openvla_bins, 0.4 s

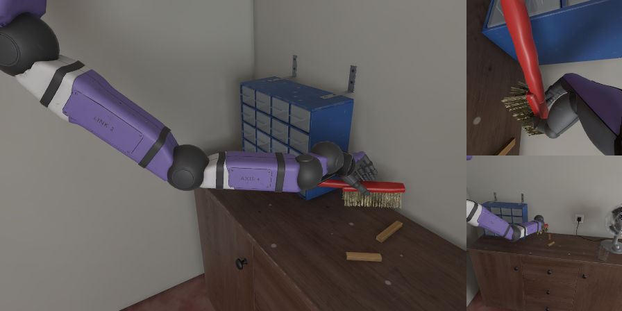R 364 82 875, 71 65 29, 17 -56 81, 30, tips 15 21 122, 21 66 123, 5 66 123, -13 59 119, -27 60 108. Camera 579, -5 -89 -44

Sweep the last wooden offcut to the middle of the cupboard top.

139 156 133 122 130 131 42 128 128 128 128 128 128 128 128 128 128 128 128 128 128 128
